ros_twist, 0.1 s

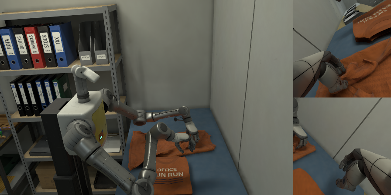R 605 23 229, 24 8 -97, 92 30 26, 32, tips 15 27 134, 25 75 135, 6 75 135, -11 75 131. L 661 374 45, 0 0 -100, -51 86 0, 27, tips 15 -29 134, 24 -72 136, 6 -72 135, -11 -73 131. Base. Camera 544 -1156 1077, -11 91 -40, 99 9 -7

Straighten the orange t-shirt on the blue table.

right_twist: {linear: {x: -0.002, y: 0.003, z: 0.119}, angular: {x: 0.00, y: 0.00, z: 0.00}}
right_gripper: {position: 0.032}
right_thumb: {thumb_x: 0.000, thumb_y: 0.000, thumb_z: 0.000}
right_index: {index_x: 0.000, index_y: 0.000, index_z: 0.000}
right_middle: {middle_x: 0.000, middle_y: 0.000, middle_z: 0.000}
right_ring: {ring_x: 0.000, ring_y: 0.000, ring_z: 0.000}
left_twist: {linear: {x: 0.000, y: -0.004, z: 0.117}, angular: {x: 0.00, y: 0.00, z: 0.00}}
left_gripper: {position: 0.027}
left_thumb: {thumb_x: 0.000, thumb_y: 0.000, thumb_z: 0.000}
left_index: {index_x: 0.000, index_y: 0.000, index_z: 0.000}
left_middle: {middle_x: 0.000, middle_y: 0.000, middle_z: 0.000}
left_ring: {ring_x: 0.000, ring_y: 0.000, ring_z: 0.000}
cmd_vel: {linear: {x: 0.000, y: 0.000}, angular: {z: 0.00}}
